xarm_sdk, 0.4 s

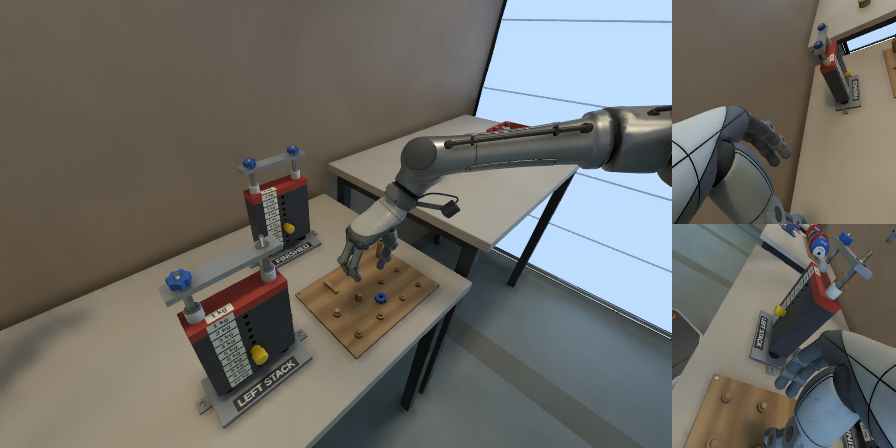R 544 -162 150, 1 1 -100, -22 98 0, 42, tips 14 21 134, 25 80 135, 7 80 135, -11 43 71. L 535 418 372, -1 0 -100, -91 42 0, 62, tips 12 -12 134, 26 -90 135, 7 -90 135, -11 -43 71. Base. Head -11 36. Camera 140 -15 572, 79 -15 -59, -19 -98 0
right.set_servo_cartesian([544.4, -162.1, 150.2, 179.8, 0.4, -167.2])
right.set_gripper_position(346)
right.move_thumb(13.8, 21.2, 133.7)
right.move_index(25.3, 79.6, 135.1)
right.move_middle(7.3, 79.6, 135.1)
right.move_ring(-10.7, 43.3, 71.2)
left.set_servo_cartesian([534.9, 418.4, 372.2, 179.7, -0.4, -115.0])
left.set_gripper_position(507)
left.move_thumb(12.2, -11.8, 133.8)
left.move_index(25.9, -89.7, 135.0)
left.move_middle(7.2, -90.0, 135.0)
left.move_ring(-10.7, -43.2, 71.1)
base.move(0.0, 0.0, 0.0)
head.move(-10.9, 35.8)

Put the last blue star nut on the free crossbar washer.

right.set_servo_cartesian([581.2, -196.2, 79.3, 180.2, 0.3, -165.4])
right.set_gripper_position(349)
right.move_thumb(13.5, 21.3, 133.7)
right.move_index(25.1, 79.6, 134.9)
right.move_middle(7.6, 80.4, 135.4)
right.move_ring(-11.2, 43.5, 71.0)
left.set_servo_cartesian([535.3, 418.0, 372.3, 179.7, -0.4, -115.0])
left.set_gripper_position(504)
left.move_thumb(11.7, -11.6, 133.8)
left.move_index(25.9, -89.6, 135.0)
left.move_middle(7.2, -90.7, 134.9)
left.move_ring(-10.8, -43.2, 70.7)
base.move(-0.1, 0.0, 0.0)
